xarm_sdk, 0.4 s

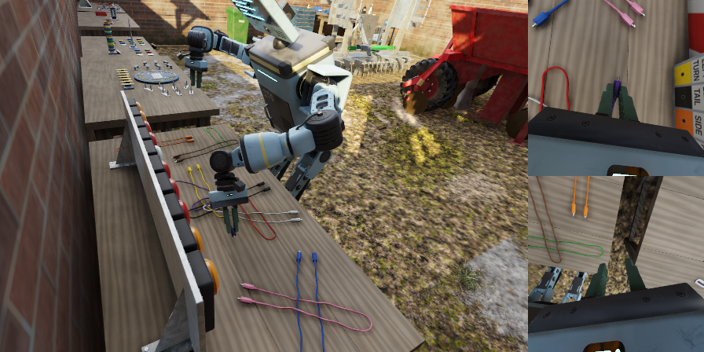R 377 -324 226, 8 2 -100, 42 -91 1, 32. L 531 507 53, 8 55 -83, 99 -15 0, 12. Base. Camera 792 1070 686, -44 -70 -57, -88 48 9
right.set_servo_cartesian([377.5, -324.0, 226.3, 179.2, -4.4, 24.7])
right.set_gripper_position(247)
left.set_servo_cartesian([531.4, 506.9, 52.7, -179.8, -33.7, 81.2])
left.set_gripper_position(91)
base.move(0.0, 0.0, 0.0)

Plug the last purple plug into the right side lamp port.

right.set_servo_cartesian([377.3, -324.3, 226.2, 179.2, -4.5, 24.7])
left.set_servo_cartesian([540.0, 425.4, 127.4, -178.3, -30.4, 70.4])
left.set_gripper_position(0)
base.move(0.0, -0.1, 0.0)
